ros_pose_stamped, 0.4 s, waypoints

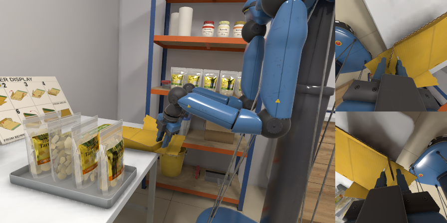R 428 -125 799, 26 27 -93, -77 -53 -37, 30. L 422 118 799, 27 -26 -93, 79 -49 37, 30. Base. Camera 235 842 1092, 23 -95 -21, -97 -25 8
right_pose: {position: {x: 0.4283, y: -0.1247, z: 0.7988}, orientation: {x: -0.872, y: 0.450, z: -0.054, w: 0.185}}
right_gripper: {position: 0.0300}
left_pose: {position: {x: 0.4224, y: 0.1178, z: 0.7992}, orientation: {x: 0.860, y: 0.473, z: 0.058, w: 0.182}}
left_gripper: {position: 0.0300}
base: {forward: 0.0000, left: 0.0000, turn_left: 0.000}

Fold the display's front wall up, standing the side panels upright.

right_pose: {position: {x: 0.4302, y: -0.1366, z: 0.8351}, orientation: {x: -0.907, y: 0.390, z: -0.045, w: 0.154}}
right_gripper: {position: 0.0700}
left_pose: {position: {x: 0.4076, y: 0.1345, z: 0.8274}, orientation: {x: 0.885, y: 0.406, z: 0.075, w: 0.215}}
base: {forward: 0.0000, left: 0.0001, turn_left: 0.000}
